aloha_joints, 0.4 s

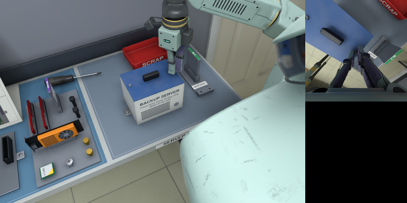R joints 65 106 -57 119 121 -109 -153, 570 -12 135, 0 0 -100, 59 -81 0, 8. Torso joints 560. Camera 104 249 611, 60 -24 -77, -42 -91 -4
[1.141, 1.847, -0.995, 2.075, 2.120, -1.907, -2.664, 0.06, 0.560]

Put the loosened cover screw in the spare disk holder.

[1.115, 1.808, -0.976, 2.071, 2.098, -1.946, -2.874, 0.00, 0.561]
